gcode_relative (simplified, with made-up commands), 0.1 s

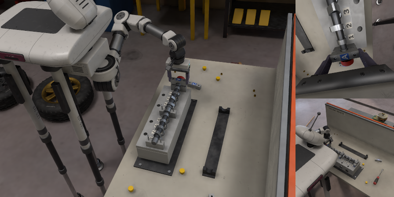R 543 191 1001, 0 0 -100, -100 1 0, 80. Base. Camera 904 -949 1997, -32 66 -68, 93 34 -11

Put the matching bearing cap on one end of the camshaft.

G91 G1 X0.1 Y0.0 Z-2.4 A0.0 B0.0 C0.0 S67.6
